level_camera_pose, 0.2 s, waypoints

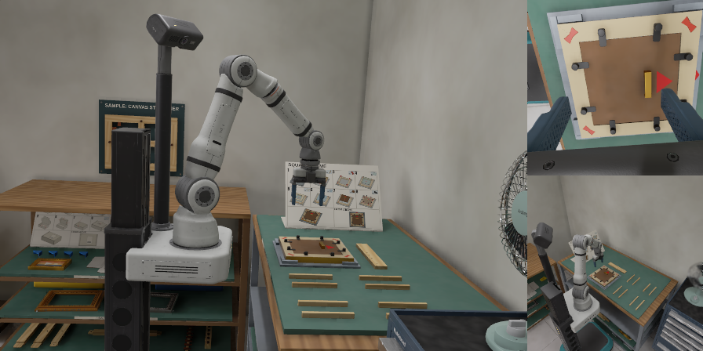R 177 370 1741, 0 100 0, 100 0 7, 88. Base. Camera 567, 1 16 99, 100 -5 0
R544592685500600500600500507088 B500500500

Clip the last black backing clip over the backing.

R550583693500600500600500507110
